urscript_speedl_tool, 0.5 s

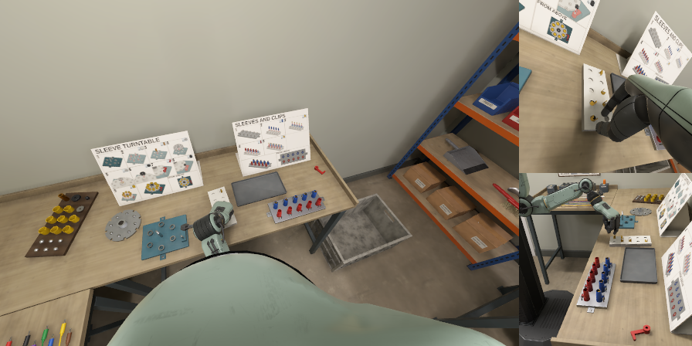R -168 822 371, 0 100 0, 13 0 99, 5, tips 20 39 149, 21 74 150, 8 52 90, -13 49 80. Base. Head -17 52. Camera 884, 0 79 62, 100 0 0

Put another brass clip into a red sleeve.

speedl(in_tool([0.019, 0.011, 0.033, 0.00, 0.00, 0.00]), a=5)
rq_move(244)
set_thumb([0.000, 0.000, 0.000])
set_index([0.000, 0.000, 0.000])
set_middle([0.000, 0.000, 0.000])
set_ring([0.000, 0.000, 0.000])
set_base([0.000, 0.000, 0.000])
set_head([0.00, 0.00])
